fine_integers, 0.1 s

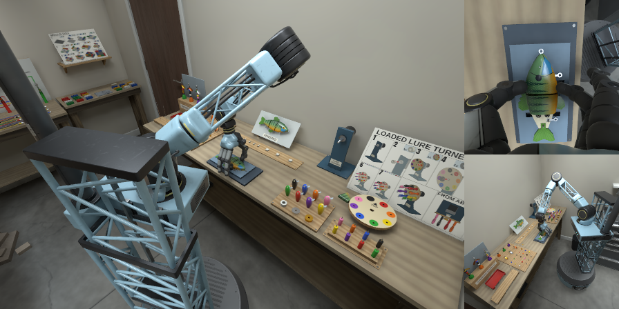R 500 -125 43, -12 -22 -97, -85 52 -1, 52, tips 0 -39 162, 30 94 176, 0 37 166, -30 94 176. Base. Camera -378 -411 773, 76 27 -59, 30 -95 -4
50014,-12460,4304,14205,-25478,1943,5250,0,-3859,16237,3034,9421,17635,0,3721,16572,-3035,9435,17597,0,0,0

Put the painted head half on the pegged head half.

49966,-12713,4674,14143,-25507,1935,5399,0,-3909,16379,3034,9621,17535,0,3758,16705,-3034,9635,17497,0,0,-2
